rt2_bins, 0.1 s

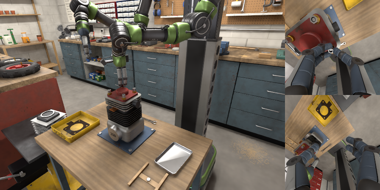R 535 -335 384, 0 0 -100, -59 -81 0, 70, tips 0 -45 145, 12 43 147, -12 43 146. L 508 -140 257, 0 1 -100, -58 -82 -1, 1, tips 0 9 144, 12 -9 146, -12 -9 145. Base. Camera 1027 395 549, -70 -56 -44, -61 79 -4

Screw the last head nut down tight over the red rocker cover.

0 128 128 128 128 128 128 113 128 128 128 128 128 128 128 128 128 128 128 128 128 128 89 255 128 128 128 128 128 128 128 128 128 128 128 128
